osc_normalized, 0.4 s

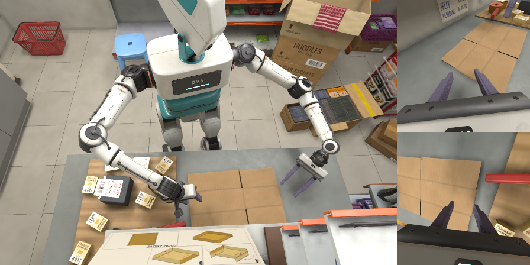R 531 -134 75, 9 33 -94, -17 -92 -34, 60. L 605 311 60, 35 -69 -63, -87 -49 6, 65. Base. Camera 733 -180 1124, -44 14 -89, 29 96 1

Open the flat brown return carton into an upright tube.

[-0.001, 0.001, -0.108, 0.001, -0.003, -0.024, 0.07, 0.038, -0.024, -0.108, 0.000, 0.000, -0.011, 0.99, 0.000, 0.000, 0.000]
